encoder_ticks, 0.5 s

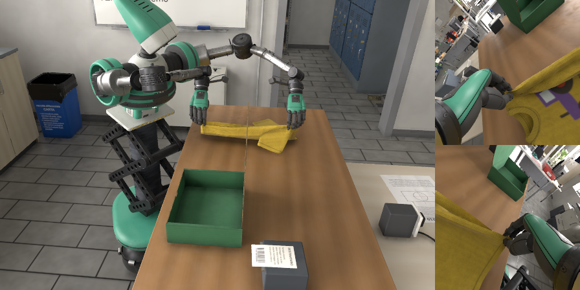R joints 118 -2 -97 108 -90 113 -22, 359 60 911, 0 0 -100, 61 -79 0, 0, tips 14 45 121, 20 57 125, 4 55 124, -12 50 122, -28 53 109. L joints -53 136 48 64 147 -52 -56, 657 287 915, 1 0 -100, -61 79 -1, 0, tips 17 -44 122, 22 -59 126, 3 -54 124, -13 -51 122, -27 -52 109. Torso joints 178. Base. Camera 1365 -936 1597, -59 64 -49, 73 68 1
3393,2028,944,3276,1024,3334,1802,0,14,45,121,20,57,125,4,55,124,-12,50,122,-28,53,109,1445,3590,2597,2776,3726,1451,1408,0,17,-44,122,22,-59,126,3,-54,124,-13,-51,122,-27,-52,109,178,0,0,2048

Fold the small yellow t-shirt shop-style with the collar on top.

3425,2033,939,3280,1045,3319,1787,0,21,79,101,20,33,114,5,45,119,-13,50,122,-28,53,109,1462,3580,2593,2788,3723,1449,1421,0,21,-80,100,19,-31,113,4,-45,120,-13,-51,122,-27,-53,109,179,0,0,2048
